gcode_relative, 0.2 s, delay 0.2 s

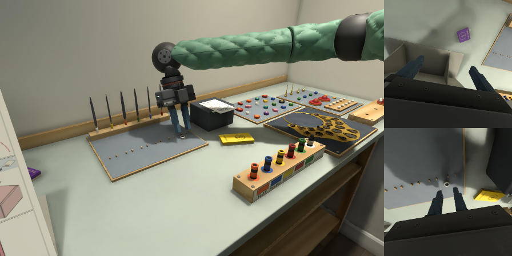R 809 -149 49, -34 -1 -94, 0 -100 1, 26. L 818 333 237, 0 0 -100, 0 -100 0, 110. Base. Camera 297 182 349, 73 -52 -45, -58 -81 -1

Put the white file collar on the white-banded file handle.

T1 G91 G1 X1.5 Y-1.2 Z-12.2 A0.4 B0.2 C0.0 S25.7
